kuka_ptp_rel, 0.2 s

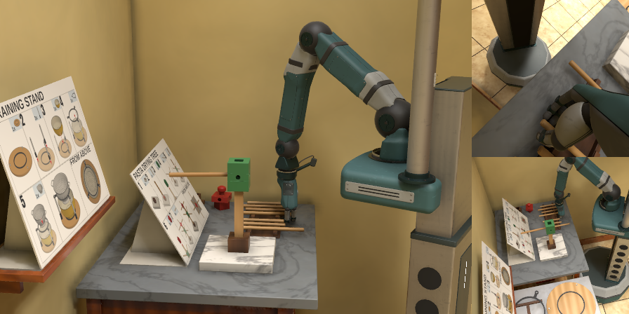R joints 9 47 124 10 -125, 427 -93 26, 27 -54 -80, -36 71 -60, 20, tips 15 29 124, 21 64 125, 4 64 125. Torso joints 695. Base. Camera -518 1695 754, 53 -81 -26, -84 -54 0

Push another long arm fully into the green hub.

GRIP(10.9)
SET_thumb({thumb_x 0.3, thumb_y 4.7, thumb_z 0.0})
SET_index({index_x 0.0, index_y -3.4, index_z 0.1})
SET_middle({middle_x 0.0, middle_y -4.1, middle_z 0.0})
